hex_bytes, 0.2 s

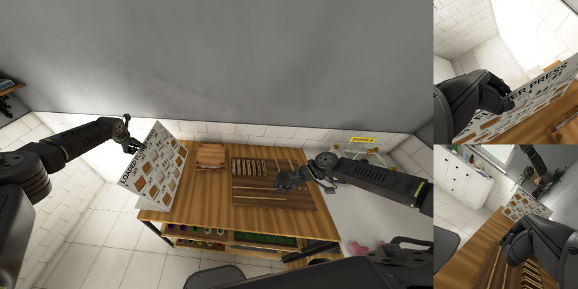R 255 557 268, -21 97 -15, -98 -19 9, 0, tips 18 37 67, 15 40 104, 5 36 63, -9 34 55, -19 33 50. L -366 526 487, 60 76 24, 80 -60 -11, 7, tips 13 -28 104, 20 -48 106, 5 -48 105, -9 -34 55, -18 -33 50. Base. Head -10 46. Camera 1597, 0 72 70, 100 0 0

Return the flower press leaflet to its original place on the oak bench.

800800800800800800FFF800800800800800800800800800800800800800800800800800800800800800FFF8017E3801801833802800827801800800800800800800800800800800800
